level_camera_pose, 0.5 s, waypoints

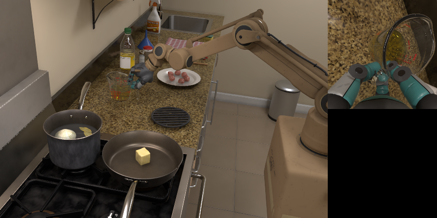R -97 698 1472, -60 79 11, -23 -30 93, 7, tips 0 -14 118, 12 7 121, -12 7 121. Camera 1728, 3 49 87, 100 -6 0
R476674618440579511477470593007t500500500i500500500m500500500

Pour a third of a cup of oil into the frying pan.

R476672618439578512478469592001t500517486i475486474m525486474
